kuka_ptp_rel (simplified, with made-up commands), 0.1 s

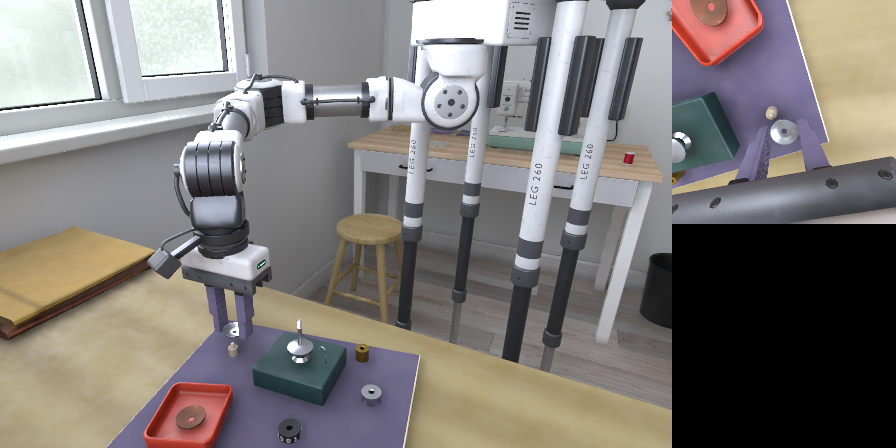R joints 46 89 -95 100 89 -85 -150, 751 37 42, 0 0 -100, 42 -91 -1, 31. Torso joints 585. Camera 973 508 399, -61 -70 -38, -75 66 0

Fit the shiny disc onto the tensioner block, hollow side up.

PTP_REL {A1 -0.27, A2 3.22, A3 1.48, A4 0.27, A5 3.42, A6 -0.64, A7 2.90}
GRIP(26.3)
SET_torso({t1 -12.6})
